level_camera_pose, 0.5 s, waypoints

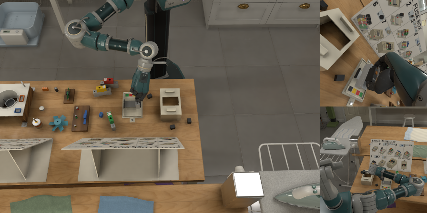R -74 1090 670, -34 94 -1, 3 0 -100, 26, tips 15 18 124, 14 72 125, 6 45 63, -11 42 56, -22 42 51. Base. Camera 1172, 2 87 49, 100 -2 0
R481772417466594499503500400026t500500500i500500500m500500500r500500500l500500500 B500500500

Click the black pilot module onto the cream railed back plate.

R481773417466594499503500400011t501515497i502486497m500499500l501500500
